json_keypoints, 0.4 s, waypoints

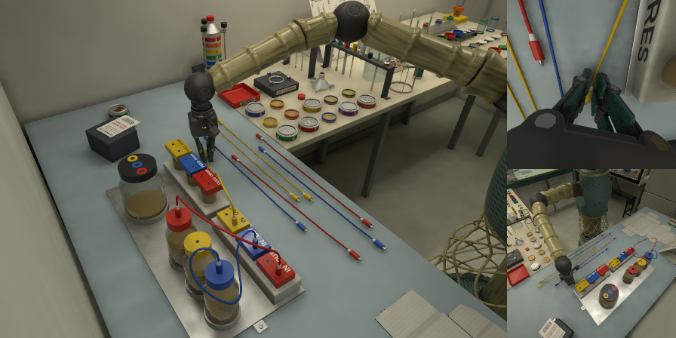R 956 -357 18, -1 -1 -100, 99 16 -1, 11. Camera 929 621 737, -10 -77 -63, -99 12 1
{"arm": {"points": [956.4, -355.2, 138.2, 940.2, -359.1, 18.3, 970.9, -354.1, 18.1]}}

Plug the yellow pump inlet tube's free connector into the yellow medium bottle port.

{"arm": {"points": [920.9, -294.9, 202.8, 921.9, -306.0, 82.9, 941.5, -311.1, 85.3]}}
